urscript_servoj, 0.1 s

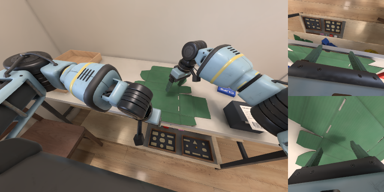R joints 117 11 -78 57 85 -89 0, 651 -59 57, 1 15 -99, -72 69 10, 89. L joints 124 27 -94 128 70 -83 96, 421 45 44, 29 -12 -95, 13 99 -9, 85. Torso joints 309. Base. Camera 221 18 428, 65 15 -74, 22 -98 0
servoj([2.0504, 0.1924, -1.3552, 1.0011, 1.4765, -1.5598, -0.0082]) # right
rq_move(48) # right
servoj([2.1558, 0.4727, -1.6459, 2.2323, 1.2145, -1.4467, 1.6683]) # left
rq_move(57) # left
set_torso([0.309])
set_base([0.000, 0.000, 0.0000])

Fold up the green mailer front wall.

servoj([2.0068, 0.1998, -1.3379, 1.0891, 1.4983, -1.4671, -0.2961]) # right
rq_move(55) # right
servoj([2.1274, 0.4516, -1.6456, 2.2608, 1.1375, -1.4794, 1.8621]) # left
rq_move(64) # left
